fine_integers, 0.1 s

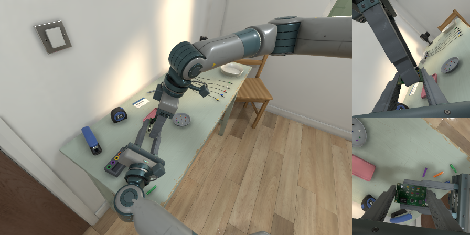R 712 -74 971, 31 15 -94, -43 90 0, 71. L 729 -76 954, 44 -90 0, -70 -34 -63, 44. Camera 453 230 1390, 37 -62 -69, -85 -53 3
71183,-7381,97058,-6224,27223,1069,7058,72946,-7587,95442,12621,-15839,19807,4409

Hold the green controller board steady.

71173,-7389,97053,-6224,27224,1071,8879,72948,-7601,95432,12574,-15888,19783,3438
